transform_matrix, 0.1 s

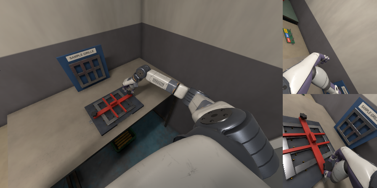R 603 -298 69, 1 -1 -100, 79 61 0, 16, tips 16 25 124, 16 67 125, 7 45 63, -10 43 56, -22 42 51. L 572 183 463, 85 -51 -10, -48 -85 20, 96, tips 15 12 123, 21 -106 124, 4 -106 125, -13 -107 122, -28 -104 102. Base. Head -37 48. Camera 113 -47 645, 54 -40 -74, -60 -80 0
right matrix: -0.613 0.790 0.011 0.603 0.790 0.613 -0.007 -0.298 -0.012 0.004 -1.000 0.069; gripper: 0.016; thumb: 0.016 0.025 0.124; index: 0.016 0.067 0.125; middle: 0.007 0.045 0.063; ring: -0.010 0.043 0.056; little: -0.022 0.042 0.051
left matrix: 0.189 -0.485 0.854 0.572 0.120 -0.852 -0.510 0.183 0.975 0.198 -0.103 0.463; gripper: 0.096; thumb: 0.015 0.012 0.123; index: 0.021 -0.106 0.124; middle: 0.004 -0.106 0.125; ring: -0.013 -0.107 0.122; little: -0.028 -0.104 0.102
base: 0.000 0.000 0.000
head: -0.641 0.836

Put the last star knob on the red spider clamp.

right matrix: -0.612 0.790 0.012 0.603 0.790 0.613 -0.007 -0.298 -0.012 0.005 -1.000 0.067; gripper: 0.001; thumb: 0.018 0.041 0.120; index: 0.018 0.052 0.121; middle: 0.007 0.044 0.063; ring: -0.011 0.042 0.056
head: -0.639 0.836
